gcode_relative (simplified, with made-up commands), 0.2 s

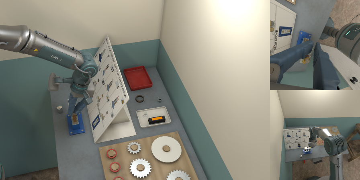R 443 266 164, -28 -15 -95, -84 -44 31, 7. Base. Camera 766 -480 1145, -6 68 -73, 99 13 4

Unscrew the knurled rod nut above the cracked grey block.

G91 G1 X0.4 Y-0.4 Z1.2 A0.0 B0.0 C0.0 S9.1
